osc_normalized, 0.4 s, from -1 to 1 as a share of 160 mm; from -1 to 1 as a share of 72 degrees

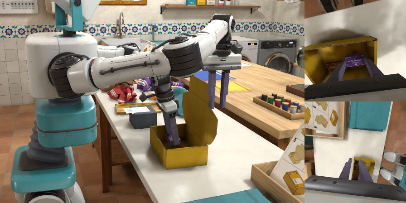R 519 -195 249, 0 0 -100, -100 5 0, 28. L 451 25 47, 21 -1 -98, 5 100 1, 69. Base. Camera 0 -1149 578, 28 91 -29, 96 -29 1

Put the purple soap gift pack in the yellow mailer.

[0.000, 0.000, 0.000, 0.000, 0.000, 0.000, 0.56, -0.003, 0.000, -0.136, 0.002, 0.002, 0.001, -0.32, 0.000, 0.000, 0.000]
